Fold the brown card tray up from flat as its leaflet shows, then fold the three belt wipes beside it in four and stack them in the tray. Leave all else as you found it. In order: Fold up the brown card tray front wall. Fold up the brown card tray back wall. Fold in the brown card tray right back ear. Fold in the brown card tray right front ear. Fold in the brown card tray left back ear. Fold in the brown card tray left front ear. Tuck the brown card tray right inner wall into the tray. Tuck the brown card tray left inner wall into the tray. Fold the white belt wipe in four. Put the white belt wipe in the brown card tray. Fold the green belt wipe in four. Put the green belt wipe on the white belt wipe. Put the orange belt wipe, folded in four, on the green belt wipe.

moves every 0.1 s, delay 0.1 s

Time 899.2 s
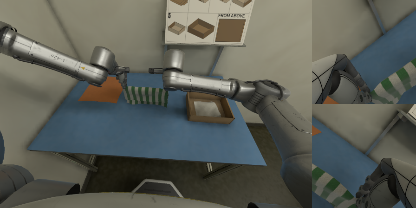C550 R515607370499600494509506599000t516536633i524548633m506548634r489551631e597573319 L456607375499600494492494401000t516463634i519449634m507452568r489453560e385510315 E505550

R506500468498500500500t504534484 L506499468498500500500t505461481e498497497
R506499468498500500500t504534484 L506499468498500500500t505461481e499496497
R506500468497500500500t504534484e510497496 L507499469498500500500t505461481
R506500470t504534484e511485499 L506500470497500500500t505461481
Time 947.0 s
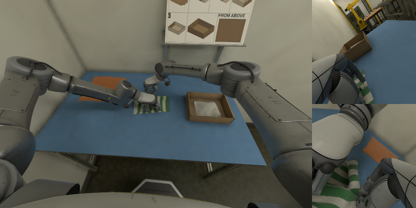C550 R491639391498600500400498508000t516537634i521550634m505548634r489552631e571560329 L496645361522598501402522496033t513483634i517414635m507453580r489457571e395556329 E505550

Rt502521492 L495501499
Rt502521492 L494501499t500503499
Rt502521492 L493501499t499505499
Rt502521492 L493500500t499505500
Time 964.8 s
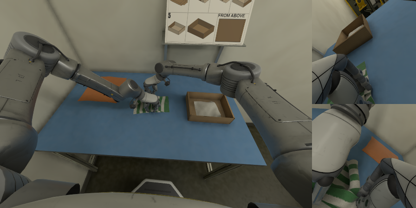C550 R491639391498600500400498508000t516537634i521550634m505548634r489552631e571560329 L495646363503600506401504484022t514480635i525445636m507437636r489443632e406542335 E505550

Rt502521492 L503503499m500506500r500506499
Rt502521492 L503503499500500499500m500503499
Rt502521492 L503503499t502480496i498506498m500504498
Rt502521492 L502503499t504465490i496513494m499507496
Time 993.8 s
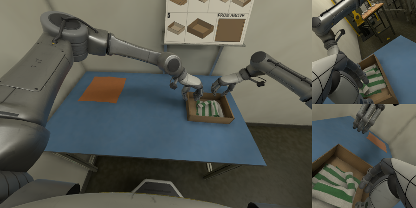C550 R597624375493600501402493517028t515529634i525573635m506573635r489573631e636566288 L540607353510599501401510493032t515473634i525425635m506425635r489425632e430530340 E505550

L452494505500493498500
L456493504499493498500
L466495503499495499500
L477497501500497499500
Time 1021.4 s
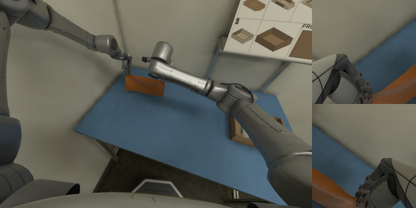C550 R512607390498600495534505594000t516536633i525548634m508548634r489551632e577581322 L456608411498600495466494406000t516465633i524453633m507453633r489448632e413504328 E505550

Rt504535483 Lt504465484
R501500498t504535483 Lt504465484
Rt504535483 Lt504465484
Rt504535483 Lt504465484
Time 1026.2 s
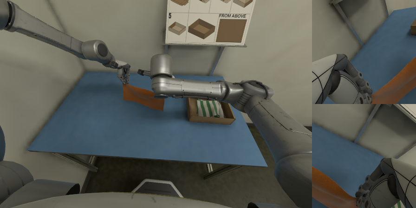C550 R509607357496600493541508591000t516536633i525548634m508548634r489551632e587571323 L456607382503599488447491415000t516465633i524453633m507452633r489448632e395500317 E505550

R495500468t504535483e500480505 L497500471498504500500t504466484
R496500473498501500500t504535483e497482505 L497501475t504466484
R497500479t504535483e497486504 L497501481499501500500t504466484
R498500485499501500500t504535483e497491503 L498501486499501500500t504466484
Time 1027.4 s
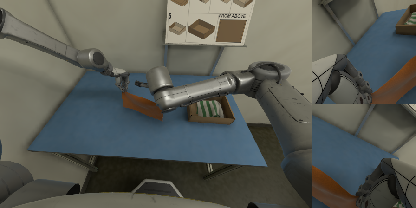C550 R510612349496600492543509590000t516537633i524549634m508549634r489551632e590554325 L457612375503599486443490418000t516465633i524453633m507452633r489448632e394503318 E505550

R510511516t504535484e508493498 L510511516t504466484
R510511516t504535484 L509511516t504466484
R509512516t504535483 L509512516501500501500t504466484
R509513516t504535483 L509513516t504466484
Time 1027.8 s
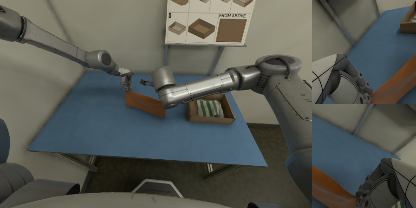C550 R514617357496600491543509590000t516537633i524549634m508549634r489551632e592553325 L461617383503599486443491418000t516465633i524453633m507452633r489448632e398510324 E505550

R509513516t504535483 L509513516t504466484
R509514515t504535484 L509513515502500500500t504466484
R509514515t504535484 L508514515502500501500t504466484
R509514515t504535483 L508514514t504466484
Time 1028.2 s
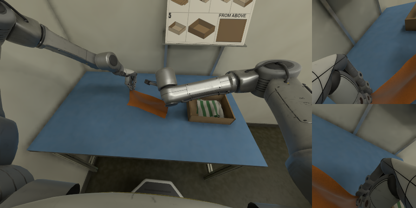C550 R517623364497600491543509590000t516537633i524549634m508549634r489551632e594557323 L465623390502599487443491418000t516465633i524453633m507452633r489448632e403517329 E505550

R508515514t504535483 L509514514t504466484
R508516513t504535483e501515497 L508515514501500501500t504466484
R508515514t504535483 L508516514502499501500t504466484
R508516513t504535483 L508516513502499502500t504466484
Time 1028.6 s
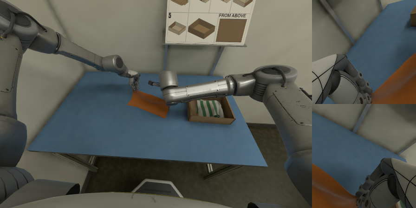C550 R520630370496600491543509590000t516537633i524549634m508549634r489551632e595562322 L468630397501599488443490418000t516465633i524453633m507452633r489448632e408524333 E505550

R507516513500500501500t504535483 L507516512501499502500t504466484
R507517513t504535483 L508516513501499502500t504466484
R507518512t504535483 L507517512501498502500t504466485
R507517512500500501500t504535483 L507517512501498502500t504466485
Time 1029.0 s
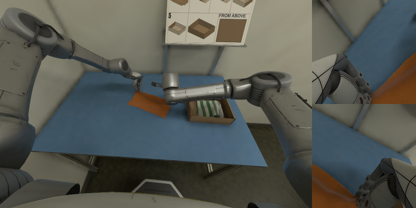C550 R523638377496599490543510590000t516537633i524549634m508549634r489551632e594566321 L471638403498599489445490417000t516465633i524453633m507452633r489448632e415532337 E505550

R506515511499500501500t504535483 L506515510501498503500t504466484
R505512508499500501500t504535484 L505512508500498503500t504466484
R504509506499500501500t504535484e496503501 L504509506500498503500t504466484
R503506504499501501500t504535483 L503507504500498503500t504466484
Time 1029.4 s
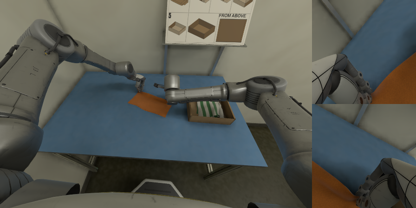C550 R525645381495599488543513589000t516537633i524549634m508549634r489551632e593569321 L473645408495599488448487416000t516465633i524453633m507452633r489448632e422537339 E505550

R501503502t504535483 Lt504466484
Rt504535484 Lt504466484
Rt504535484 Lt504466484
Rt504535484 L500499499t504466484
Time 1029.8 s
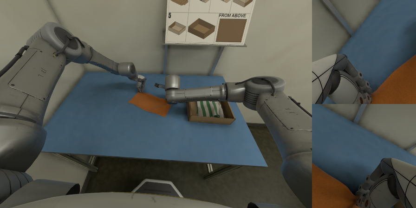C550 R526646382494599488544514589000t516537633i524549634m508549634r489551632e593569321 L473646409493599488449486415000t516465633i524453633m507452633r489448632e424537339 E505550

R501499499t504533484i495482490m498492495 Lt504467485i495515491m498507496
R501499500t501520492i498496497m499503499r499510501 L501499500t501480492i499502498m499496500r500490501
R501499501t498495499i502521503m501521502r499526502 L501499501t498504500i503478504m501476504r500475502
R501499502t496479501i501535502m500532503r500531500 L501499501t496520502i501468503m501463503r500467500
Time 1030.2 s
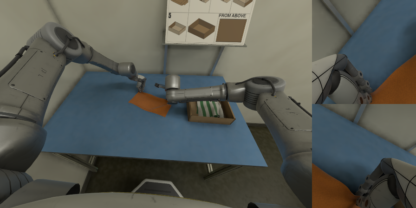C550 R526646382494599488544514589000t517539633i524552635m505552634r488557632e593569321 L474646409493599488449486415000t517462632i525449634m507449633r489443632e424537340 E505550

R502498502t495472502i501532500m501532501r501520499 L502498502t495527502i500466500m499470501
R502498502t497482501m500518499r501510498 L502498502t497517501i500480499m499482499r500488498
R503498503i499512498m501507499r500506499 L502499502i499484498m499492499
R502496503i499505500 L502497503i498489499m500496500
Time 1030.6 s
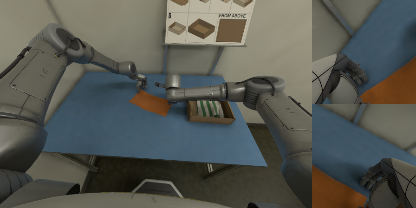C550 R527646384494599488544514589055t513515634i525586635m506586635r489584631e593569321 L474646410493599488449486415054t513485634i525416635m506415635r489413632e425538340 E505550

R502494502i500501500 L502494502
R501493502i500497501 L502492501i500501500m500501500
R501491501 L501490500i501506501m500501500
R501489500 L501488500i501506501
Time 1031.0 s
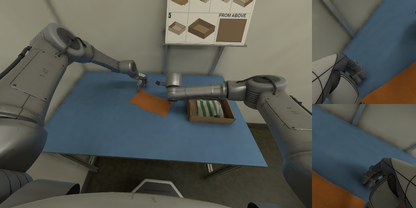C550 R527643385494599488544514589056t513515634i525588635m507587635r489587631e593567321 L475644412493599488449486415059t513485634i524408634m506412635r489413631e425537340 E505550

R501487499500499500500 L500487498
R500485499 L498486495
R498485499501497500500 L497487490501502500500
R495488498502491500500e504491500 L496489484501507499500
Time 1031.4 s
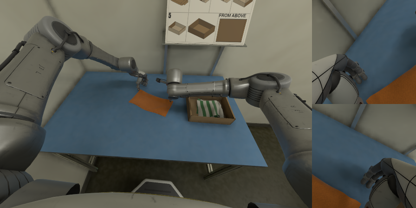C550 R527638385494599488543514589056t513515634i524587636m507587635r489587631e595564322 L474639411493599488449486415056t513485634i525413635m506413635r489413631e424531339 E505550

R493492498504486500500e504493500 L495493479502512497500
R492496499504484500500 L494496477503514496500
R492497500504483500500 L494497476502515496500
R492497500504483500500 L495497477502515496500
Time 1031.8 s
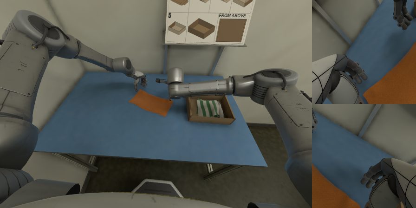C550 R524635386497600492523509597056t513515634i524587636m507587635r489587631e597562321 L472636402495600493434492425056t513485634i525413635m506413635r489413631e410531335 E505550

R493498499505483500500 L495498477502515496500
R493498498505483501500 L495498476502515496500
R493498498504484501500 L495498476503515496500
R493498499504484500500e503498499 L495498477503515496500
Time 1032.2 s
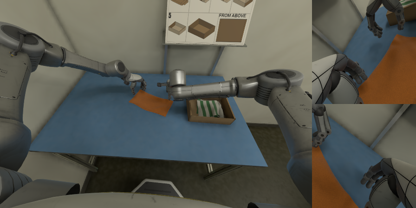C550 R521634386498600498498502600056t513515634i524587636m507587635r489587631e600562320 L470635393499600498419498441056t513485634i525413635m506413635r489413631e396538329 E505550

R492498499505483500500e503498499 L494498477502515496500
R493497499505483501500e505498498 L495498477502515496500
R493497499504483501500 L496499478502515497500
R492498500503484501500 L501500480501515498500
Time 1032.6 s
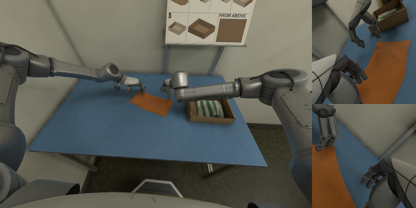C550 R518634386498600504473495596056t513515634i524587636m507587635r489587631e603560319 L468635384504600502408505461056t513485634i525413635m506413635r489413631e386545323 E505550

R490499501502484500500 L505501483500515499500e496519496
R489501503501483500500 L509502486500515500500e503518502
R488501504500482500500 L510503487500515500500e508514506
R488501504499483500500 L511502487499515501500
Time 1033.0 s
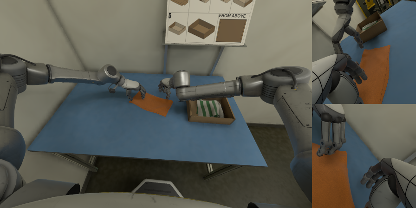C550 R513634388497600506449494586056t513515634i524587636m507587635r489587631e600557321 L470635377506600502402506483056t513485634i525413635m506413635r489413631e385550323 E505550

R487500504499483500500 L511501487499515501500
R488502503499483500500 L511503487500516501500
R487501503499483500500 L511503487500516501500
R487501503499483500500e468470513 L511503487500515501500
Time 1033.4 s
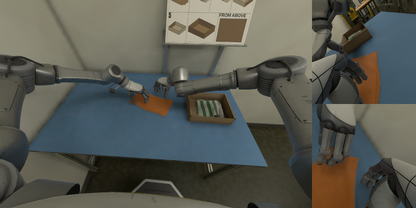C550 R507635389497600504429495570056t513515634i524587636m507587635r489587631e593549325 L475637372505600501400505506056t513485634i525413635m506413635r489413631e390553325 E505550

R487501503499484500500 L511502488500514501500
R489501504500486499500e453463511 L511503488500513501500
R492501506501488499500 L510504490500512501500
R490503503500489499500e477504504 L510504491500511501500
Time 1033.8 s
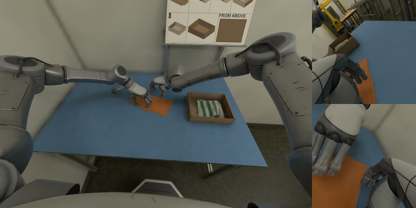C550 R502637392497600502414496551056t513515634i524587636m507587635r489587631e577536329 L479639367504600500404504527056t513485634i525413635m506413635r489413631e395555328 E505550

R488507499499490499500e491525502 L511505493500509501500
R491506499499493499500e498529501 L510505495500506501500
R497503499 L505502497
hold
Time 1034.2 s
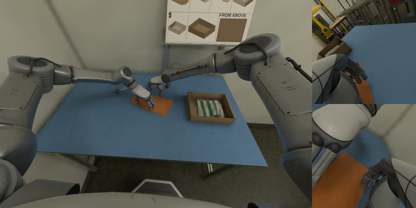C550 R497639393497600501409497541056t513515634i524587636m507587635r489587631e574543329 L483641365502600499407503538056t513485634i525413635m506413635r489413631e398556330 E505550

hold
hold
hold
hold
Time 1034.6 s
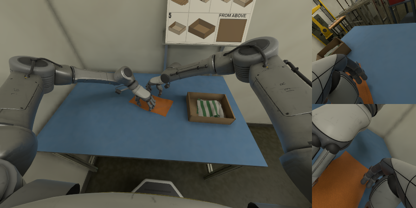C550 R497639393498600501409497541056t513515634i524587636m507587635r489587631e574543330 L483641365503600499407503537056t513485634i525413635m506413635r489413631e398556330 E505550

R502499498 L502499500
hold
hold
hold
R501503499500498500500 L502503501501497500500
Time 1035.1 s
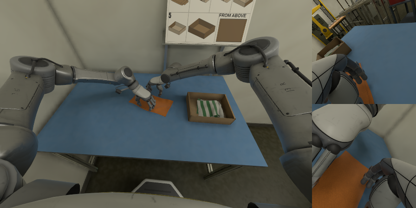C550 R498639393497600501409497541056t513515634i524587636m507587635r489587631e575543330 L483641365502600499407503537056t513485634i525413635m506413635r489413631e399556330 E505550

R501508500500496500500 L503507502502494500500
R501510500500497500500 L504508503502493500500
R501509501 L503506503502493499500
R500508500 L502505501
